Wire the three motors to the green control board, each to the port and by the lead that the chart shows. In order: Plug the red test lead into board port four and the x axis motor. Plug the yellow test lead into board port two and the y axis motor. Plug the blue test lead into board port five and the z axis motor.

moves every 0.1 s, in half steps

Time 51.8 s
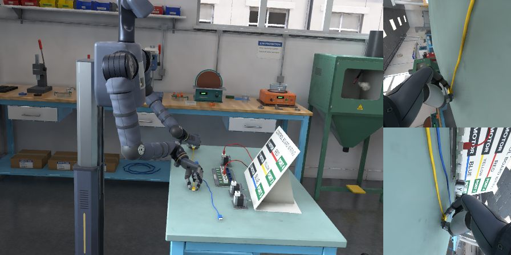C514 R513668639499563422600500499003t515534624i516559626m506544569r491540561l479539555e447617610 L514668790501563578400501501003t514467624i516442626m506456570r490460561l479461555e437583785

Lm500500497r500499497l500500498
Rm500500497r500501497l500501498
R500498500 L498498501m500500497r500499497l500499498
R499494503 L499492498
R501484502502502499500t502514495i503484494m500500497r499501499l500501499 L500482496498498501500t502484495i503516494m500500497r500499498l500499498
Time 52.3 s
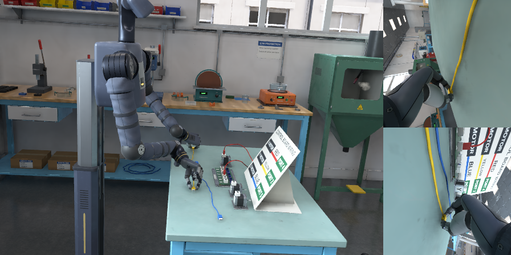C514 R513667639499563422600500499003t515534624i516559626m507544566r491541557l479540552e447617610 L513667790500563578400500500003t514467624i516442626m506456566r490459557l478460552e437583785

R504472500505504496500t501509498i502489497l500501499 L503470490497496497500t502490497i502511496m500500497
R507460495508506493500t501508498i501491497m500501498r499501499 L505456483493492492500t502491498i502509497m500499498r500499499l500499499
R509450490509510490500r500502499 L506446476489488487500i501509497
R514444486512514487500 L507442472486484484500
R519442482515516484500r500501500 L510444469481482484500t501490497e502482510
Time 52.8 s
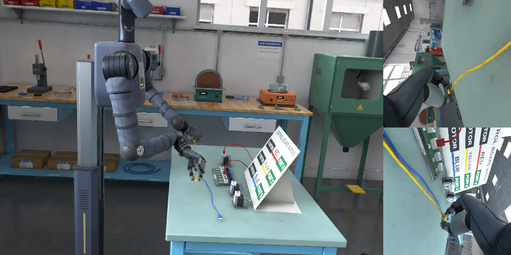C514 R515655638498571429599492490005t515533624i516559626m507545563r490543556l478541551e447618608 L515654784500571570401510489004t515468625i516442626m506455563r490458556l478459551e437578788

R523442476516516481500 L511446466480482482500e505488507
R525442476518518480500 L512446464482480479500
R526444473519518482500 L513450459480480480500
R528446471519518482500 L514454457480480482500
R529448470518518480500e514496486 L513458455480480482500
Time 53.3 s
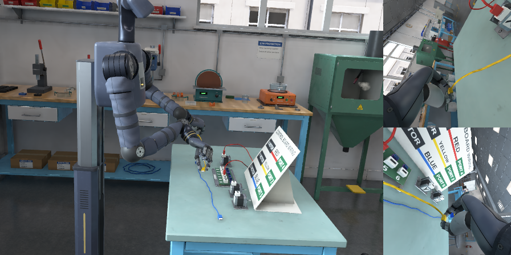C514 R523640631501583444593478470005t515533624i516559626m507545563r490543556l478541551e448618604 L518641772502583556408524468004t515468625i516442626m506455563r490458556l478459551e437578788

R529452470518518480500 L514462450480480480500
R531456467518518480500 L516464450482482479500
R532456465518518480500 L515468448482482481500
R534458464519518482500 L514472446480480482500
R534462466519518482500 L516474445480480480500e515548460
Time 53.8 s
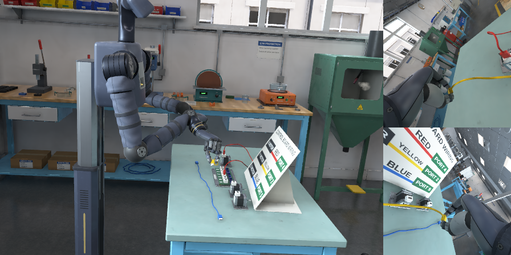C514 R532628622508591459581470450005t515533624i516559626m507545563r490543556l478541551e451617602 L523632757510591540422532447004t515468625i516442626m506455563r490458556l478459551e438590780

R534466466518518480500 L516478445480480480500e516546458
R534468464518518480500 L515484443480482480500e516548451
R535470462518518480500 L517486441480482480500e516548445
R536474463518518480500 L517488441480480482500e518548440
R536480463518518480500 L515492441480480482500e516544439
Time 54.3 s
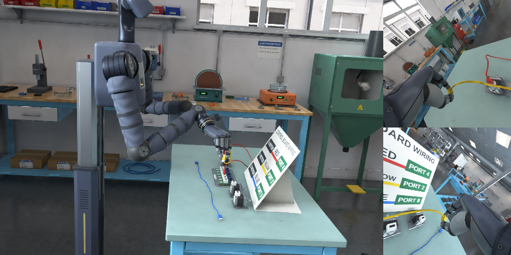C514 R542620613519594473565467432005t515533624i516559626m507545563r490543556l478541551e455616601 L528628740522594525440533427004t515468625i516442626m506455563r490458556l478459551e442603766

R534484464518518480500 L515496441480482480500e514540439
R534486464518518480500 L515500443480482480500e514534439
R534488464519518482500 L515504443480480482500e511532438
R534492464519518482500 L515508441480480480500e511528436
R533498467520518480500e510496492 L513512442482482479500
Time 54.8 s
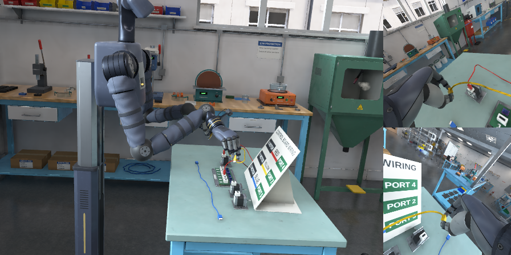C514 R552617604532594487547472416005t515533624i516559626m507545563r490543556l478541551e458615601 L532629724536592513461527412004t515468625i516442626m506455563r490458556l478459551e446612749

R531502467520518480500e513494478 L513514444480482480500
R529504468518518480500e514492469 L514518446480480480500
R527508469518518480500e512492468 L513522448480480480500
R528512471518518480500e510494471 L512526451480482480500
R526518471519518482500i501492498m500500501e509494471 L510530452480482482500
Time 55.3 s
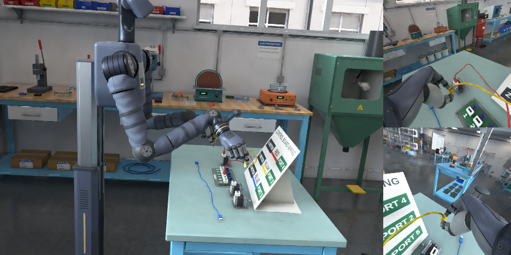C514 R561619596548588496526481405005t515533624i516559626m507545563r490543556l478541551e461613594 L537635709552585504482515403004t515468625i516442626m506455563r490458556l478459551e446617733

R524522474519518482500e505494473 L511534453480482482500
R523524476518518480500e502494476 L511540455480482482500
R520528478519516482500e500494477 L511548455483484483500
R516530481517516483500e500494477 L510550458486486486500
R513528484515514484500e498498484 L509550460490490489500
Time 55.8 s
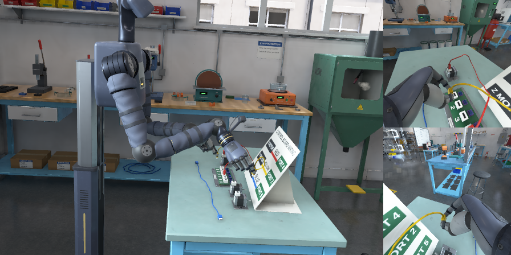C514 R567626590562578502508495400004t515533624i515559626m507545564r490543556l478541551e462611587 L540647697564577500499502400004t515468625i516442626m506455563r490458556l478459551e445619720

R511522490513510489500e497502497 L508544469493494494500
R506516493508508493500e497502503 L504530482495498498500t501489497i502510497
R503508497505504496500 L501518491497500499500t501490497i502509497
R500504500
L499502498i501509497
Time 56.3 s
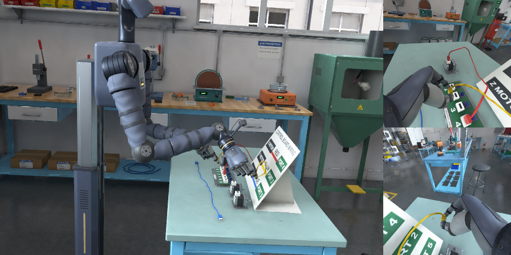C514 R568629588566575503504501400004t515533624i515559626m507545564r490543556l478541551e461612587 L541653693566575500501499400004t515468624i516441626m506455563r490458556l478459551e446619716

Lt501491498
hold
hold
hold
hold
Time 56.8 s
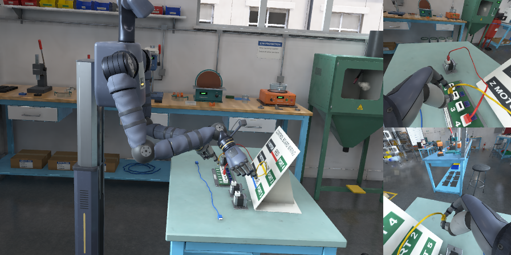C514 R568629588566575503504501400004t515533624i515560626m507545564r490543556l478541551e461612587 L541653693566575499500499400004t515468625i516441626m506455563r490458556l478459551e446619716

hold
hold
hold
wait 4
L509502501500494500500
L520504501500490500500
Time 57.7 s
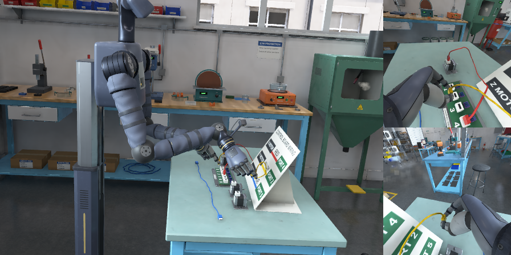C514 R568629588566575503504501400004t515533624i515560626m507545564r490543556l478541551e461612587 L543653693566575501503499400004t515468625i516441626m506455563r490458556l478459551e447619715

L523506500500492500500
L523508500
L520510501
L514510503
L505510502
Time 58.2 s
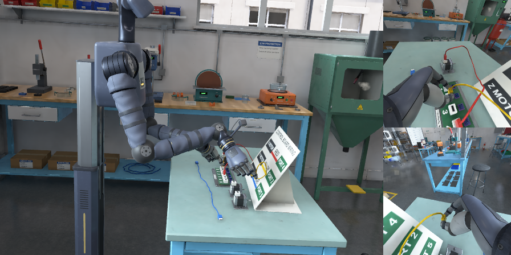C514 R568629588566575503504501400004t515533624i515560626m507545564r490543556l478541551e461612587 L548656694566575503506499400004t515468625i516441626m506455563r490458556l478459551e452618712

L500510500
L500510500
L500508500
L500508500
L500510500
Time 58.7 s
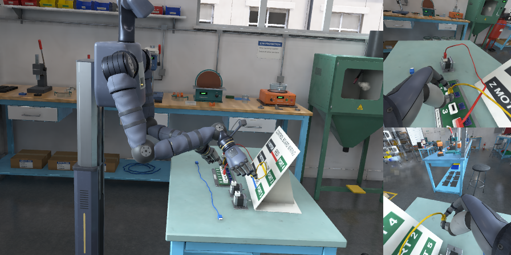C514 R568629588566575503504501400004t515533624i515560626m507545564r490543556l478541551e461612587 L548658693566575503506499400004t515468625i516442626m506455563r490458556l478459551e452618712

Lt501489497i501510497
L500504500500500500500t501487496i502511496
Lt501486496i502513496
Lt501484495i502515495
Lt501483494i502517494m500500499
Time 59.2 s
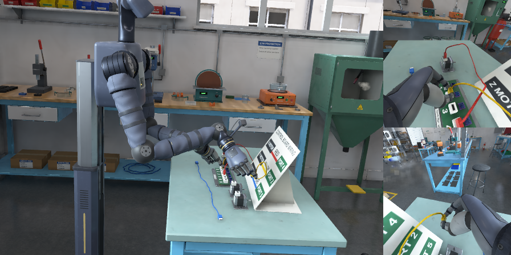C514 R568629588566575503504501400004t515533624i515560626m507545564r490543556l478541551e461612587 L548658693567575503506499400003t515467624i516442626m506455563r490458556l478459551e452618712

Lt502478492i504522491
L500506500502498499500t504466484i507534482m500500501l500500501
L499506498504498500500t505460479i509539476m500500501
L500508500504504500500i508540476
L502510499503510501500m500500499l501500499
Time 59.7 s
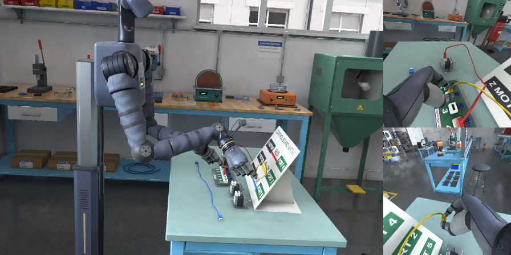C514 R568629588566575503504501400004t515533624i515560626m507545564r490543556l478541551e461612587 L548658693567574504504501400002t516465624i516442626m506455564r490458556l478459552e452618711

L502512499503506501500
L502514499503498501500
L500514500503496501500
Rt502509497 L497516499505498502500
L500516500
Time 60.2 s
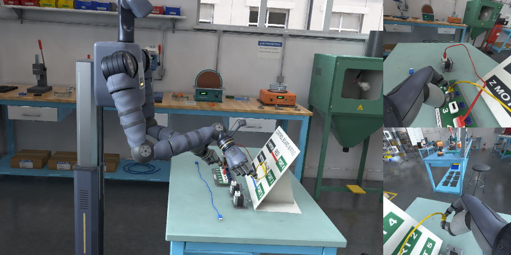C514 R568629588566575503504501400004t515533624i515560626m507545564r490543556l478541551e461612587 L548659693567574507505505400002t517465624i516441626m507455563r490458556l479459551e452618711

L504516500
L503518501501500504500
L498518501503500503500
L502516499e509498507
L504514500e517498511
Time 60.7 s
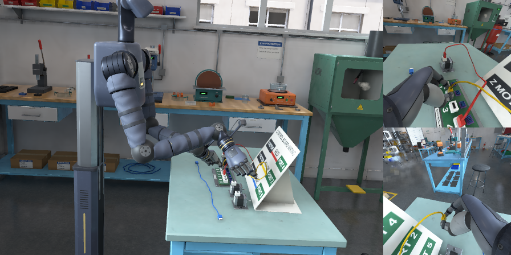C514 R568629588566575503504501400004t516533624i515560626m507545564r490543556l478541551e461612587 L548660693567574508505506400001t517465624i516441626m507455563r490458556l479459551e454617711

L503516501e514498510
Le510498509
L503512501
L501508504495502504500t503462480i509541475r499499500
L501504504492502503500
